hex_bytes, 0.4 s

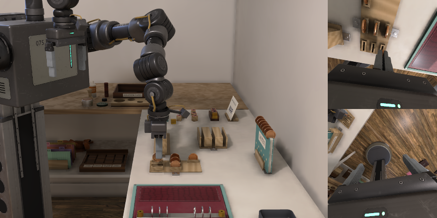R -282 228 1201, 0 100 0, -53 0 -85, 110. L -16 513 1236, 0 100 0, 0 0 -100, 3. Camera 570, 0 28 96, 100 0 0

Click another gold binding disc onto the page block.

8008008008008008000008067593D9800800800FFA
